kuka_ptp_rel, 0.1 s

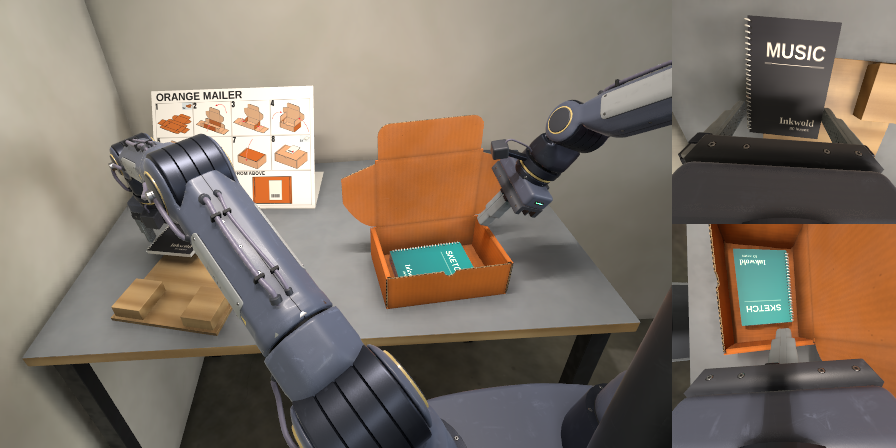R joints -8 20 1 111 6 34 -93, 463 -96 118, 25 43 -87, 96 1 28, 0. L joints 23 53 -17 41 3 68 -53, 608 531 48, 18 -1 -98, -32 -94 -5, 110. Torso joints 440. Base. Camera -176 226 596, 82 -5 -58, -10 -99 -6

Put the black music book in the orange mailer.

R: GRIP(0.4)
L: PTP_REL {A1 0.29, A2 0.43, A3 0.15, A4 -0.87, A5 0.23, A6 0.78, A7 -0.09}
